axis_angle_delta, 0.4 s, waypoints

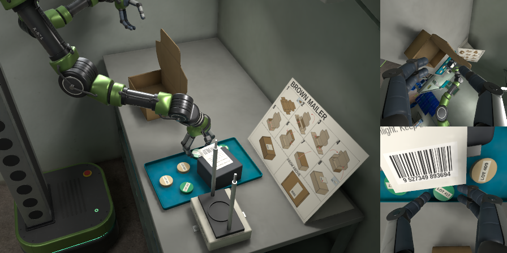R 567 -456 839, -1 0 -100, -99 -12 1, 52, tips 0 -34 145, 12 34 147, -12 35 147. L 526 181 1075, 31 -72 -62, 60 -36 71, 60, tips 0 39 145, 12 -38 146, -12 -38 147. Base. Camera 175 -1364 1814, 28 70 -66, 93 -37 0

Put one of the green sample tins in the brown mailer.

right position: 0.0 0.1 -1.9; rotation: -0.39 -0.92 -0.03 0.1; gripper: 3.6; thumb: 0.0 0.9 0.0; index: 0.0 -0.8 0.0; middle: 0.0 -0.8 0.0
left position: 0.0 0.0 0.0; gripper: 6.0; thumb: 0.0 0.0 0.0; index: 0.0 -0.1 0.0; middle: 0.0 -0.1 0.0
base: 0.0 0.0 0.0
